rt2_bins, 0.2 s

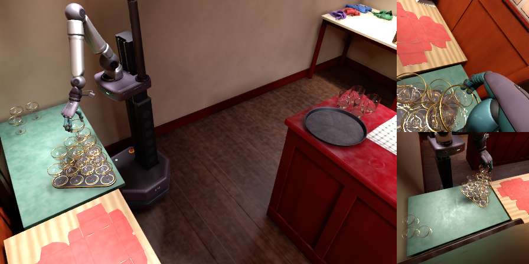R 429 185 354, 0 -1 -100, 93 37 0, 81, tips 15 -1 125, 24 95 126, 6 95 125, -10 43 56, -22 42 51. Base. Camera 893 1605 1483, -53 -53 -66, -71 70 0

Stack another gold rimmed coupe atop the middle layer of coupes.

0 131 151 127 128 127 135 81 128 128 128 128 128 128 128 128 128 128 128 128 128 128 128 128 128 128
